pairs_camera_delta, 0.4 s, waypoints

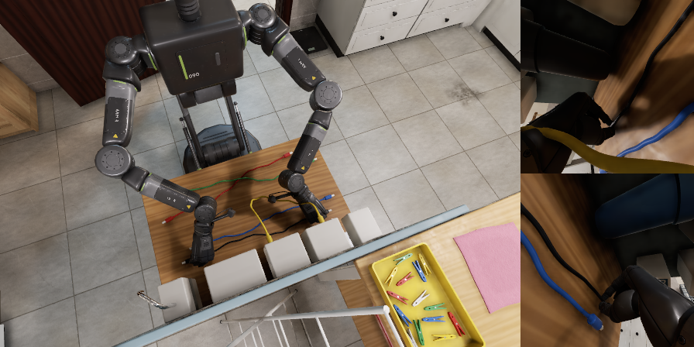R -223 304 987, -49 51 71, 35 86 -38, 0, tips 15 36 124, 16 55 126, 6 43 74, -10 41 66, -22 39 60. L 221 159 1058, 48 19 86, -33 -86 38, 0, tips 14 -39 125, 16 -57 127, 6 -44 74, -9 -40 66, -22 -39 59. Base. Camera 1048, 2 -38 -93

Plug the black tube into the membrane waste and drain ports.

R: position x=+6 y=-17 z=-18 rotation rx=+0.3 ry=+0.0 rz=+0.0 thumb thumb_x=+1 thumb_y=+7 thumb_z=-1 index index_x=+2 index_y=-9 index_z=-3 middle middle_x=+0 middle_y=+0 middle_z=+0 ring ring_x=+0 ring_y=+0 ring_z=-1 little little_x=+0 little_y=+0 little_z=+0 | L: position x=+5 y=-17 z=-18 rotation rx=+0.3 ry=-0.1 rz=-0.1 grip=+1 thumb thumb_x=+3 thumb_y=-23 thumb_z=-9 index index_x=+5 index_y=+25 index_z=-10 middle middle_x=+0 middle_y=+0 middle_z=-3 ring ring_x=+0 ring_y=+0 ring_z=-3 little little_x=+1 little_y=-1 little_z=-2
